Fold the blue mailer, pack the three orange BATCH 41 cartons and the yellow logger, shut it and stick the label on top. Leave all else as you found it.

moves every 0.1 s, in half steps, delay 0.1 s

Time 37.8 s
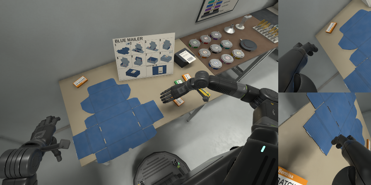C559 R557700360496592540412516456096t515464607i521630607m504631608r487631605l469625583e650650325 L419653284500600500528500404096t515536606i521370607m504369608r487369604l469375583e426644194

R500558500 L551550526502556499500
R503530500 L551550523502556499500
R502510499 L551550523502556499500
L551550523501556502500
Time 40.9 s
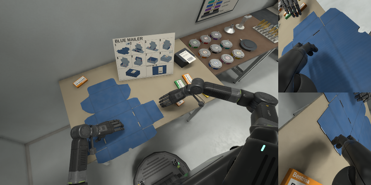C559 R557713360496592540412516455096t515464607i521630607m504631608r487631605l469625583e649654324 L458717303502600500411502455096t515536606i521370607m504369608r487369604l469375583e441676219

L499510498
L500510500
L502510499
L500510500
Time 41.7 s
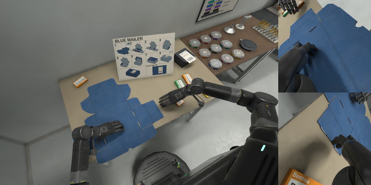C559 R557713360496592540412516455096t515464607i521630607m504631608r487631605l469625583e649654324 L458722303502600501411502455096t515536606i521370607m504369608r487369604l469375583e442677219

L500498500
L499496498
hold
hold
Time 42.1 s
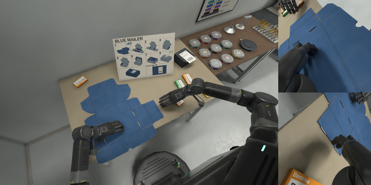C559 R557713360496592540412516455096t515464607i521630607m504631608r487631605l469625583e649654324 L458722303502600500411502455096t515537606i521370607m504369608r487369604l469375583e442677219

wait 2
R497510500 L502500499t499500501
R496522501 L502502499
R494526499 L502506499
R496522498 L500510500
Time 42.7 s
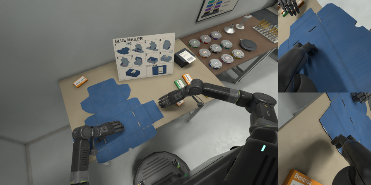C559 R556716360496592540412516455096t515464607i521630607m504631608r487631605l469625583e648655324 L458722303501600500411501455096t515537606i521370607m504369608r487369604l469375583e442677219

R496514498
R496508498 Lt499499501m500501501
R492502496
R488500494
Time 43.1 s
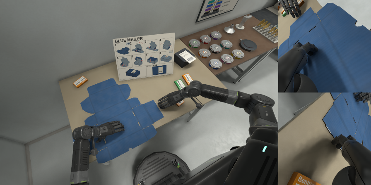C559 R556719360496592540412515455096t515464607i520630607m504631608r487631605l469625583e647657324 L458722303501600501411501455096t515537606i521370607m504369607r487369604l469375583e443678219

R485500494
R485500494 Lm499502502
R489498496i501500501
R493496498 Lt499499501
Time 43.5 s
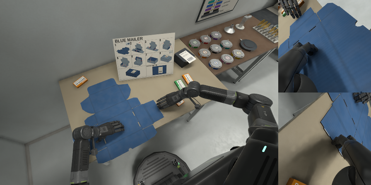C559 R553718359495592540412515455096t515464607i520628608m504631608r487631605l469625583e645658324 L458722303501600501411501455096t515537606i521370607m504369607r487369604l469375583e443678219

R496490498
R496484498i502503498 Lt499498501
R494472499500500500500 L500510497500500500500
R490464497498500504500i501505497 Lm499502502
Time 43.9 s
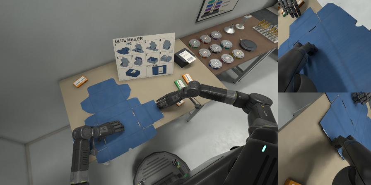C559 R553716359496592540412515456096t515464607i521627609m504631608r487631605l469625583e645658324 L458722303501600501411502455096t515537606i521370607m504369608r487369604l469375583e443678219

R484454492i501506496
R475452487498500504500i500507495
R464454483496500505500i500508494
R454460477496500505500i499510492
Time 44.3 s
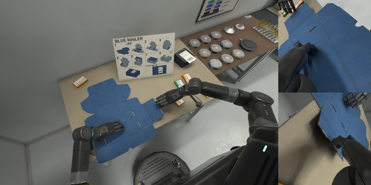C559 R550708357494592539411513455096t515464607i522624611m504631608r487631605l469625583e645656326 L458722303501600501411502455096t514537605i521370607m504369608r487369604l469375583e443678219

R446468473i499511492 Lt500498502m500503503
R446476473i499513491 L500510500
R484490492i501510493
R528492516502500493500i503504497 Lt500497502
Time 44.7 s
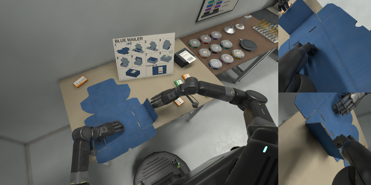C559 R541701352491592537411510455096t515464607i520635603m504631608r487631605l469625583e640657328 L458722303502600502411502455096t515537605i521370607m504369608r487369604l469375583e443678219

R561486546504500492500i501496504 Lm500503502
R563486568504500492500i500494505
R516492586i500494505 Lt500497503
R461502596i500497502 Lm500503502
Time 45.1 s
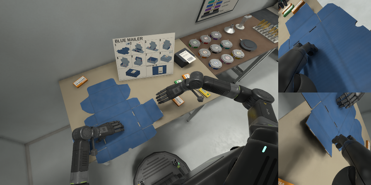C559 R551699363496592539412515455096t515464607i521632606m504631608r487631605l469625583e644653328 L458722303502600502411502455096t515537605i521370607m504369608r487369604l469375583e442678219

R421512594502500499500 Lm500503502
R413522580
R411538536e407518524
R414554491
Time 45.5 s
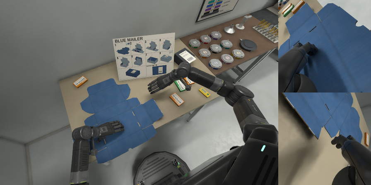C559 R536702381496592539412515455096t515464607i521630607m504631608r487631605l469625583e626656335 L458722303502600502411502455096t516537605i521370607m505369608r487369604l469375583e442678219

R429552471 Lm499504502
R451540472
R476522486 Lt499497503
hold
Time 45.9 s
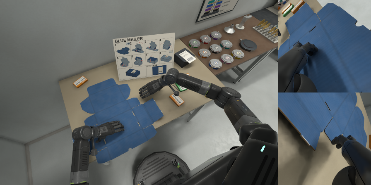C559 R524712376496592540412516455096t515464607i521630607m504631608r487631605l469625583e614661336 L458722303501600501411502455096t516537605i521370607m504369608r487369604l469375583e442678219

Lm499504503
R500498497
hold
hold
R497514500 Lt498497503
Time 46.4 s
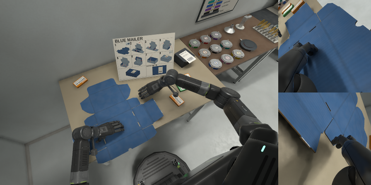C559 R523713376496592540412516455096t515464607i521630607m504631608r487631605l469625583e613662336 L458722303501600501411502455096t515537606i521370607m504369608r487369604l469375583e442678219

R494528499 Lm499505503
R493532498
R492522496
R489512496
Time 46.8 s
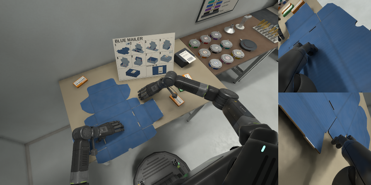C559 R522716375496592540412516455096t515464607i521630607m504631608r487631605l469625583e612663335 L458722303501600501411502455096t515537606i521370607m504369608r487369604l469375583e442678219

R488504494
R488502494
R487500493
R491498495
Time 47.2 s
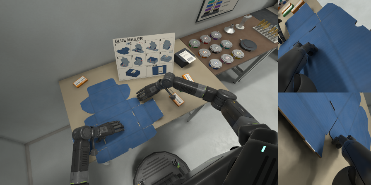C559 R520718374496592540412515455096t515464607i520630607m504631608r487631605l469625583e610664334 L458722303501600501411502455096t515537606i521370607m504369608r487369604l469375583e442678219

R493496498 Lm499505504
R496490498
R496484498500500500500i501503498 Lt499496503
R498478494499506506500i501504497 L502510499t499496502
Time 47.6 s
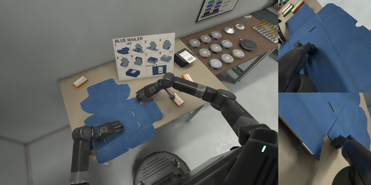C559 R519718374496592540412515455096t515464607i521627609m504631608r487631605l469625583e610664335 L458722303502600502411502455096t515537606i521370607m504369608r487369604l469375583e442678219

R499474488500512513500i501505496
R494468479502518516500i500506496 Lm499506503
R486464473506520518500i500507495
R477460464506522518500i500508495
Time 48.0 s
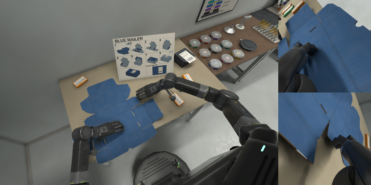C559 R519713372493591541408510462096t515464607i521626609m504631608r487631605l469625583e614665334 L458722303502600502411502455096t515537605i521370607m504370608r487369604l469375583e442678219

R465462459507522515500i501509494
R451468460503514508500i502509494 Lt499497503
R443478466
R439490474499496496500i502502498 Lm501504503
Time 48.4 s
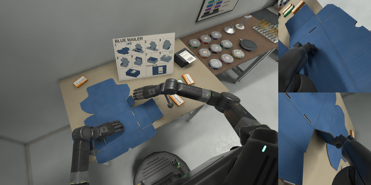C559 R513706365490588546403502476096t515464607i520633605m504631608r487631605l469625583e614667332 L458722303502600502411503455096t515537605i521370607m503370608r487369604l469375583e443678219

R436504479495488491500
R439520487495482486500i501500500 Lt499497502m501504502
R447532493495478484500i501499501
R460542498496478482500i500498502
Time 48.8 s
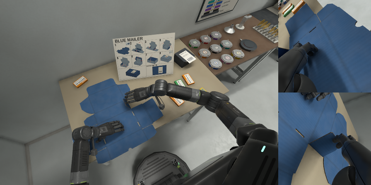C559 R501706361492590543405505471096t515464607i522634603m504631608r487631605l469625583e600667333 L458722303502600502411502455096t515537606i521370607m504370608r487369604l469375583e443678219

R471544502498482484500i500497503
R485540504499488488500i500497503
R495528504501492494500i500497503
R500516503i500497502
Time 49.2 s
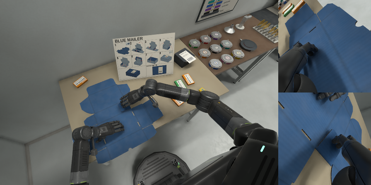C559 R493714360497591540411515457096t515464607i522633605m504631608r487631605l469625583e589666333 L458722303502600502411502454096t515537605i521370607m504370608r487369604l469375583e443678219

R501506502i501496502
R504480502 Lm501504503
R505450504i502495503
R506418505e506462524
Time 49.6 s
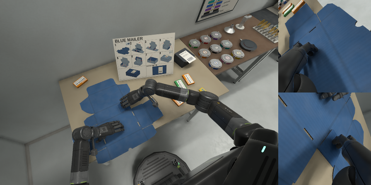C559 R493715360496592540412516455096t515464607i521630607m504631608r487631605l469625583e589665333 L458722303502600502411502454096t515537605i521370607m504370608r487369604l469375583e443678219

R508410504
R507436502i499501500
Ri499502499
Ri499502499
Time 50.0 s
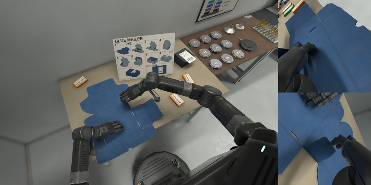C559 R494700361497591541412517455096t515464607i522628608m504631608r487631605l469625583e590659337 L458722303502600502411502454096t515537605i521370607m504370608r487369604l469375583e443678219

Lt499498502
R500498500
hold
hold
